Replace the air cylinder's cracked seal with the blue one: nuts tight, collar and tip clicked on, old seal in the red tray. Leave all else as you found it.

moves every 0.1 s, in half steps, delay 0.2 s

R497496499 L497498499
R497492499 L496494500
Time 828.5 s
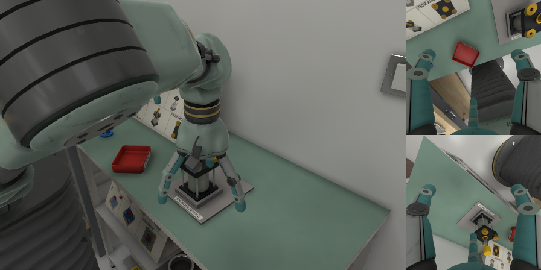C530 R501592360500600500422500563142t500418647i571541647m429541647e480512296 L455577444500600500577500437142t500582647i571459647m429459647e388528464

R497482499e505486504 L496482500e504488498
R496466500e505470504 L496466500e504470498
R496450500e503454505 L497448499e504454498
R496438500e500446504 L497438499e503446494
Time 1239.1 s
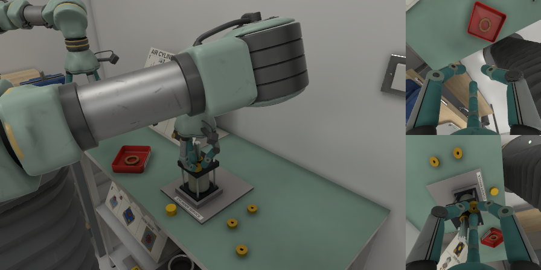C530 R496604399500600500400500507018t500483647i515509647m485508646e519524335 L417586456500600499570500428034t500525646i521487647m478487647e349528474

R499496498500382500500m501501500
R498496496500374500500
R498498496500372500500
R499502498502396499500
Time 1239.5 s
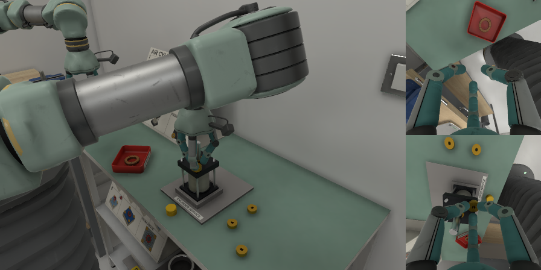C530 R496604399500600500417500445017t500483647i514509647m485508646e518522336 L417586456500600499570500428034t500525646i521487647m478487647e349528474

R499512498500438500500
R501516497500498500500e499508507
R500512496500560500500
R500508496500602500500t500500499
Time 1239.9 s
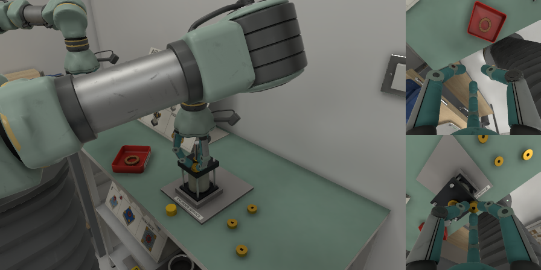C530 R496605399500600500448500415017t500483647i514509647m486509646e518521336 L417586456500600499570500428034t500525646i521487647m478487647e349528474

R500508496500622500500i500500499
R501506497500628500500m499499501
R501506497500630500500t500501500
R501506497500606500500m499498501
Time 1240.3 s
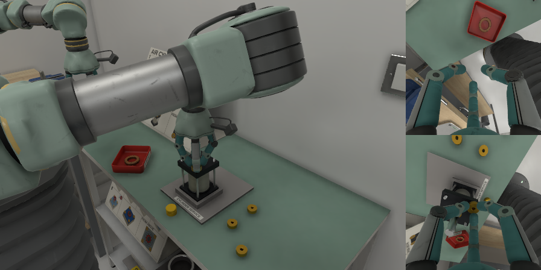C530 R496605399500600500407500464018t500483646i515508646m486509646e519523336 L417586456500600499570500428034t500525646i521487647m478487647e349528474

R500506496500564500500t500502500i499500501
R500506496500528500500m498498501
Ri498501501
hold
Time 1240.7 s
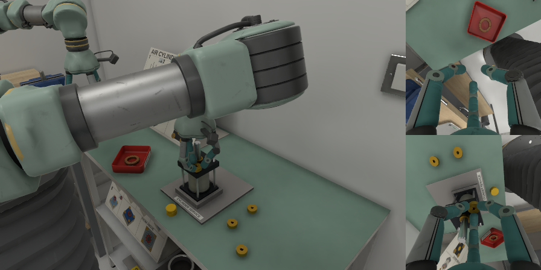C530 R496605399500600501401500510018t500483647i515508646m486509647e519526335 L417586456500600499570500428034t500525646i521487647m478487647e349528474

hold
Ri498501500
Rt500492499i506506500m491503500
R501504497t500490499i508507500m490504500
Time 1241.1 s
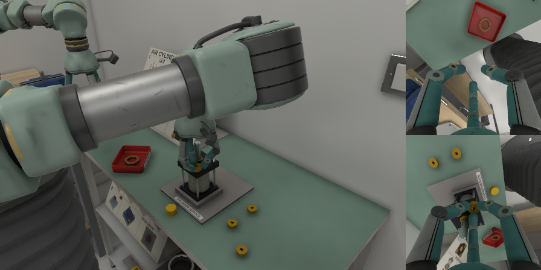C530 R496605399500600501401500511018t500483647i515508647m485508647e519526335 L417586456500600499570500428034t500525646i521487647m478487647e349528474

R501502497t500490500i509507501m490505500
R499494498t500497500i504503500m497503499
R498486496i501499500m501501500
R498478496i499498500
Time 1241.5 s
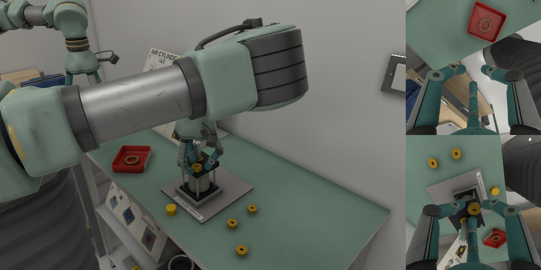C530 R497606399500600500401500511039t500473646i523515647m475513647e519526335 L417586456500600499570500428034t500525646i521487647m478487647e349528474

R498468496
R499462498m501500500
R499456498
R499454498
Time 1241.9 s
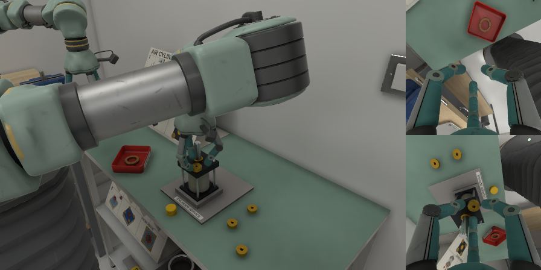C530 R496602399500600500401500512036t500474646i522513647m477513647e519523334 L417586456500600499570500428034t500525646i521487647m478487647e349528474

R504456495
R512464494500498500500
R525474491
R534484491500498500500
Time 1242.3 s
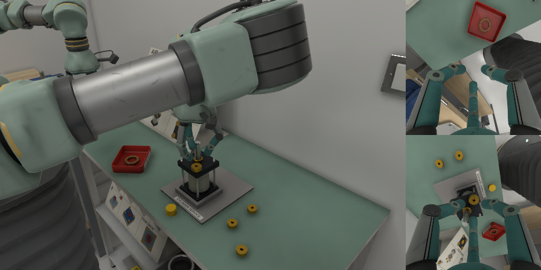C530 R497594399500600500401500511036t500474646i522513647m477513647e519519333 L417586456500600499570500428034t500525646i521487647m478487647e349528474

R544500488500498500500
R552516487500498500500
R553532486500496500500
R553542486e507522492
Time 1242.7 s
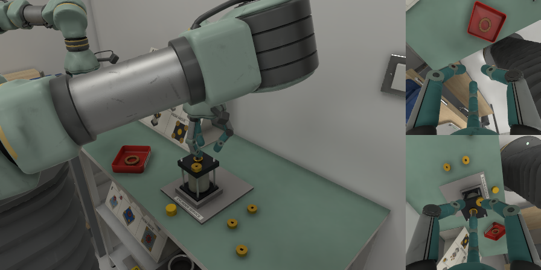C530 R505594397500600500401500510036t500474646i522513647m477513647e520519330 L417586456500600499570500428034t500525646i521487647m478487647e349528474

R549548486
R545554488500498500500
R547562487500496500500
R553574486
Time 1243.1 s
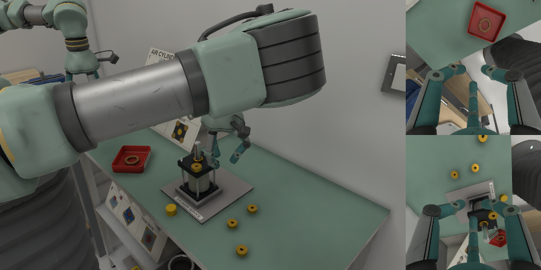C530 R514602396500600500400500508036t500474646i522513647m477513647e521523328 L417586456500600499570500428034t500525646i521487647m478487647e349528474

R558580486502496499500
R558582486502496499500
R553572486501496497500
R543560487
